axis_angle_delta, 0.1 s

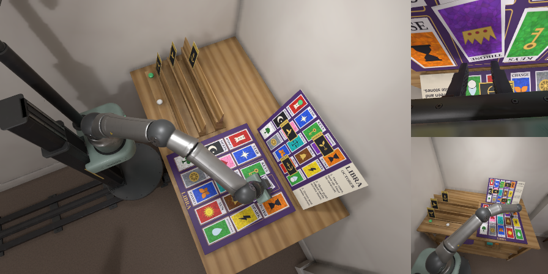R 622 -527 849, 63 2 -78, -2 100 0, 34. Camera 301 -595 1860, 16 35 -92, 91 -41 0

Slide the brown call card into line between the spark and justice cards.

position: -4.4 -0.3 0.5; rotation: -0.08 0.74 0.67 6.8
